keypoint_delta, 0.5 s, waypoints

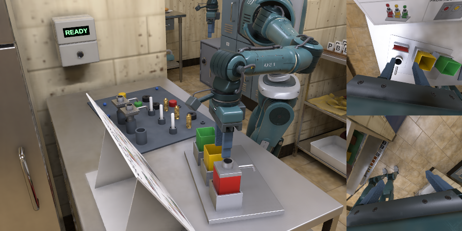R 207 387 1809, 0 100 0, 24 0 97, 110. L 112 419 658, -1 100 -1, -16 1 99, 46. Base. Camera 1475, -1 45 89, 100 2 0

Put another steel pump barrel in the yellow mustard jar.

R500500500 L376506662494499500514500505 B500500500
